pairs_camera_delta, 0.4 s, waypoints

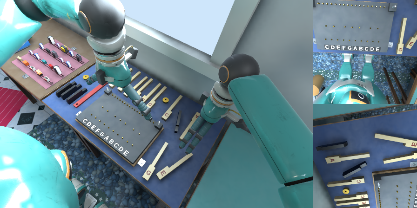R 146 71 530, -7 57 82, -66 58 -47, 126, tips 0 -102 126, 12 101 130, -12 101 130. L -104 -11 471, -7 57 82, 81 51 -29, 126, tips 0 102 126, 12 -102 129, -12 -102 129. Base. Camera 619, 7 -57 -82

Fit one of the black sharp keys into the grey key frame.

R: position x=+0 y=+1 z=+1 rotation rx=+0.0 ry=-0.1 rz=-0.1 thumb thumb_x=+0 thumb_y=+2 thumb_z=+2 index index_x=+0 index_y=-3 index_z=+2 middle middle_x=+0 middle_y=-3 middle_z=+2 | L: position x=-3 y=-3 z=+7 rotation rx=+0.1 ry=-0.9 rz=-1.2 thumb thumb_x=+0 thumb_y=-3 thumb_z=+2 index index_x=+0 index_y=+3 index_z=+1 middle middle_x=+0 middle_y=+3 middle_z=+1
